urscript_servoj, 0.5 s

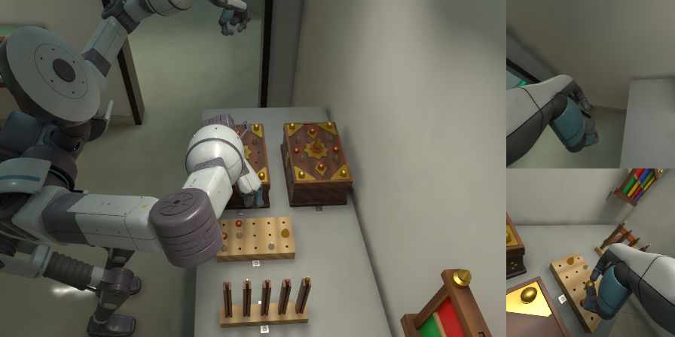R joints 151 27 -112 120 -95 102 -32, 639 -68 153, 1 0 -100, 50 -86 0, 5, tips 24 40 133, 27 75 135, 9 55 79. L joints 151 83 -83 112 70 -103 60, 623 557 375, -1 0 -100, -77 -64 1, 10, tips 24 -37 133, 26 -79 135, 9 -54 93. Torso joints 289. Base. Camera 587 -807 1130, 6 66 -74, 100 -6 2
servoj([2.6330, 0.4644, -1.9546, 2.1012, -1.6583, 1.7814, -0.5586]) # right
rq_move(245) # right
set_thumb([0.024, 0.040, 0.133]) # right
set_index([0.027, 0.075, 0.135]) # right
set_middle([0.009, 0.055, 0.079]) # right
servoj([2.6350, 1.4448, -1.4489, 1.9523, 1.2249, -1.8030, 1.0466]) # left
rq_move(234) # left
set_thumb([0.024, -0.037, 0.133]) # left
set_index([0.026, -0.079, 0.135]) # left
set_middle([0.009, -0.054, 0.093]) # left
set_torso([0.289])
set_base([0.000, 0.000, 0.0000])

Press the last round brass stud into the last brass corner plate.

servoj([2.6517, 0.2340, -1.8396, 1.9894, -1.4939, 1.8484, -0.4568]) # right
rq_move(255) # right
set_thumb([0.026, 0.052, 0.127]) # right
set_index([0.029, 0.062, 0.129]) # right
servoj([2.6342, 1.4455, -1.4494, 1.9527, 1.2252, -1.8017, 1.0470]) # left
rq_move(233) # left
set_thumb([0.024, -0.036, 0.133]) # left
set_base([0.000, 0.000, -0.0001])
